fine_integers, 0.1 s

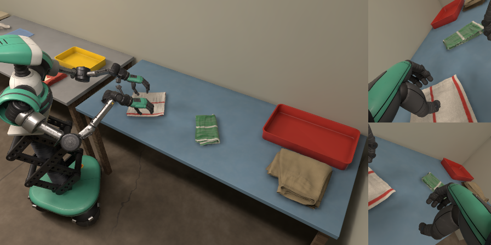R 658 -110 169, 19 10 -98, 97 10 21, 44, tips 15 17 125, 21 76 126, 4 77 125, -12 77 121, -28 79 110. L 653 80 168, 21 -10 -97, -98 4 -22, 44, tips 15 -17 124, 21 -77 126, 4 -76 125, -12 -77 122, -28 -79 109. Base. Camera 697 -1438 1296, 10 72 -68, 99 -17 -3
65827,-10970,16901,20301,22729,3182,4431,1503,1719,12451,2104,7642,12552,399,7659,12533,-1233,7685,12148,-2776,7891,10950,65257,8018,16798,-20932,21980,-3327,4422,1495,-1725,12445,2109,-7653,12558,403,-7641,12538,-1247,-7679,12206,-2784,-7858,10947,0,0,0

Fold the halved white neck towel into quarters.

65790,-8730,16655,20555,22596,3125,4467,1483,1650,12449,2108,7639,12554,398,7713,12564,-1269,7726,12161,-2768,7846,10953,65652,9996,16452,-20789,22213,-3222,4404,1515,-1673,12457,2106,-7651,12560,444,-7678,12482,-1244,-7683,12202,-2770,-7841,10948,-2,6,0
